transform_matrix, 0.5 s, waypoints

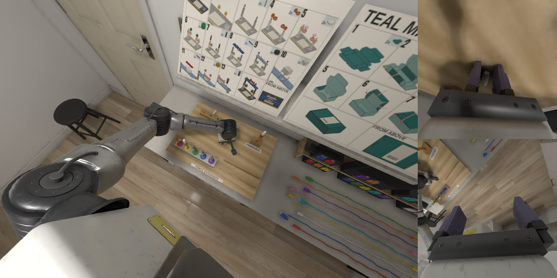R 300 -330 596, 0 0 -100, -39 -92 0, 94. L 495 130 31, 0 0 -100, -70 71 0, 26. Base. Head 37 69. Camera 205 34 813, 29 22 -93, 60 -80 0
right matrix: 0.920 -0.392 -0.001 0.300 -0.392 -0.920 -0.003 -0.330 0.000 0.003 -1.000 0.596; gripper: 0.094
left matrix: -0.712 -0.702 0.004 0.495 -0.702 0.712 0.001 0.130 -0.004 -0.002 -1.000 0.031; gripper: 0.026
base: 0.000 0.000 0.000
head: 0.645 1.201

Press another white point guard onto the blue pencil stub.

right matrix: 0.923 -0.385 0.001 0.300 -0.385 -0.923 -0.003 -0.330 0.002 0.002 -1.000 0.597
left matrix: -0.702 -0.712 0.004 0.495 -0.712 0.702 -0.004 0.129 0.000 -0.006 -1.000 0.032; gripper: 0.000
base: 0.000 0.000 -0.001
